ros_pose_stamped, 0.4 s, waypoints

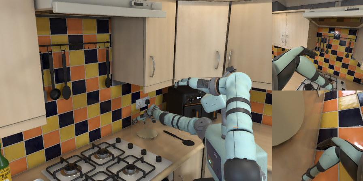R 408 -842 938, 10 -58 -81, 99 13 4, 81, tips 12 -11 103, 18 88 105, 4 89 105. L 261 65 1477, 15 -86 -49, -96 0 -29, 81, tips 13 10 103, 18 -89 104, 3 -89 105. Camera 505 944 1707, -4 -96 -26, -100 4 0
right_pose: {position: {x: 0.4076, y: -0.8416, z: 0.9380}, orientation: {x: 0.633, y: 0.710, z: -0.190, w: 0.243}}
right_gripper: {position: 0.0806}
right_thumb: {thumb_x: 0.0125, thumb_y: -0.0109, thumb_z: 0.1031}
right_index: {index_x: 0.0178, index_y: 0.0878, index_z: 0.1047}
right_middle: {middle_x: 0.0036, middle_y: 0.0892, middle_z: 0.1055}
left_pose: {position: {x: 0.2610, y: 0.0652, z: 1.4775}, orientation: {x: 0.556, y: -0.658, z: 0.437, w: 0.256}}
left_gripper: {position: 0.0806}
left_thumb: {thumb_x: 0.0127, thumb_y: 0.0103, thumb_z: 0.1033}
left_index: {index_x: 0.0178, index_y: -0.0890, index_z: 0.1043}
left_middle: {middle_x: 0.0034, middle_y: -0.0895, middle_z: 0.1053}

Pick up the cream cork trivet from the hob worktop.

right_pose: {position: {x: 0.4103, y: -0.8148, z: 0.9342}, orientation: {x: 0.556, y: 0.772, z: -0.164, w: 0.261}}
right_gripper: {position: 0.0802}
right_thumb: {thumb_x: 0.0126, thumb_y: -0.0110, thumb_z: 0.1033}
right_index: {index_x: 0.0178, index_y: 0.0897, index_z: 0.1048}
right_middle: {middle_x: 0.0036, middle_y: 0.0894, middle_z: 0.1055}
left_pose: {position: {x: 0.2705, y: 0.0485, z: 1.4555}, orientation: {x: 0.582, y: -0.636, z: 0.389, w: 0.323}}
left_thumb: {thumb_x: 0.0127, thumb_y: 0.0111, thumb_z: 0.1034}
left_index: {index_x: 0.0178, index_y: -0.0880, index_z: 0.1043}
left_middle: {middle_x: 0.0034, middle_y: -0.0885, middle_z: 0.1053}
